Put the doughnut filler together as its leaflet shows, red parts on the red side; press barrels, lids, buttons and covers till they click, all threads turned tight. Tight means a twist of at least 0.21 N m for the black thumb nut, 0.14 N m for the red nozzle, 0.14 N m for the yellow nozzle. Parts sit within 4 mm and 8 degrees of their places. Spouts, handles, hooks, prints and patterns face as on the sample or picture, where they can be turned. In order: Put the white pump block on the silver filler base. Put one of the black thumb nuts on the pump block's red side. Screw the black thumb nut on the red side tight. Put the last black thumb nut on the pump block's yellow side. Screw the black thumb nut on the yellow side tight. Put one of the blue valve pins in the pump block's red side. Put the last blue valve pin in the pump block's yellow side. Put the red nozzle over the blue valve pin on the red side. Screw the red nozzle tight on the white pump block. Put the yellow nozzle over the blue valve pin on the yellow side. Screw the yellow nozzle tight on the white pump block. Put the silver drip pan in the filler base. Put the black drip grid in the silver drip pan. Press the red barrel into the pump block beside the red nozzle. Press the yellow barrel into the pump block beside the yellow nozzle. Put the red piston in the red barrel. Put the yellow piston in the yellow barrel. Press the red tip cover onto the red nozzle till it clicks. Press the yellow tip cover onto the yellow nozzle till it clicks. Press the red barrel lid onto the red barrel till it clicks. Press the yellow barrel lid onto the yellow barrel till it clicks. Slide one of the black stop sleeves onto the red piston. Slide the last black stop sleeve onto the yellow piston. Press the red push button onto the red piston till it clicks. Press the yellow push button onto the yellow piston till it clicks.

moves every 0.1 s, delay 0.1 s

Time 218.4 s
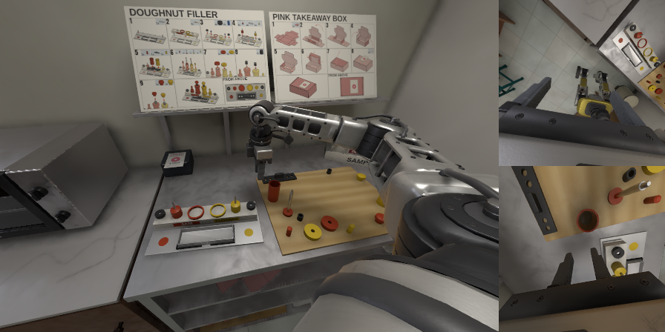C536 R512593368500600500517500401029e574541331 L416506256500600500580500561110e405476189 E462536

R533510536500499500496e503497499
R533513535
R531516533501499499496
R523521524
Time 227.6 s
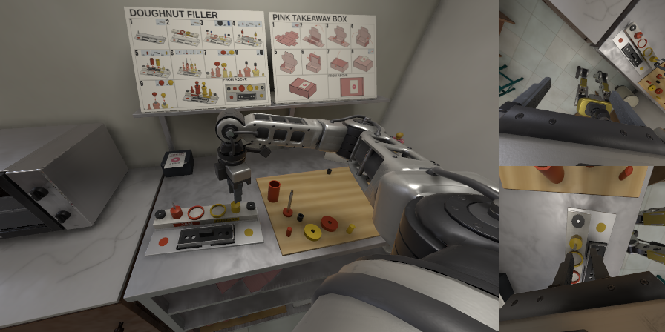C536 R493588339500600500550500413037e565542335 L416506256500600500580500561110e405476189 E462536

R537496528500487500507
R538498528500487500500
R538499528500486500506
R538502528500486500500
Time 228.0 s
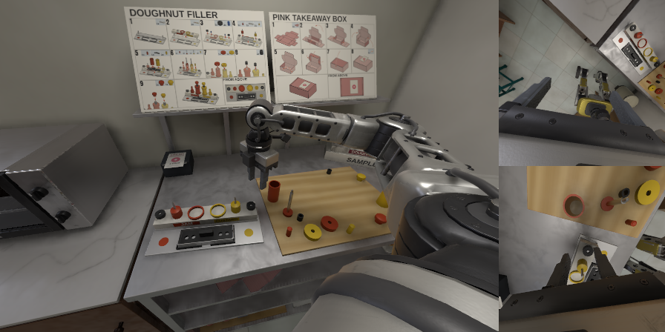C536 R510587352499600500566500425050e578539329 L416506256500600500580500561110e405476189 E462536

R536507526500487499506
R527515519500489499500
R516521512500492500500
R507517506
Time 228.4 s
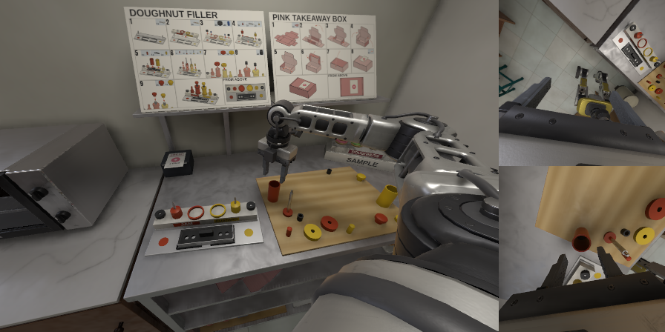C536 R522593360500600499578500437056e585539325 L416506256500600500580500561110e405476189 E462536

R501508502
hold
R500501499
hold
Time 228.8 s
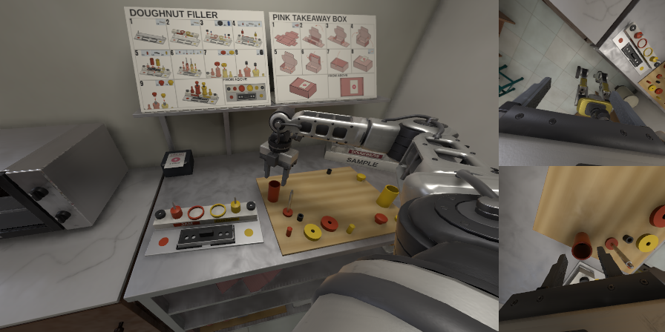C536 R522595361500600500578500438056e585539325 L416506256500600500580500561110e405476189 E462536

R500500500
R500501500
R499507500
R500514500
R500518500
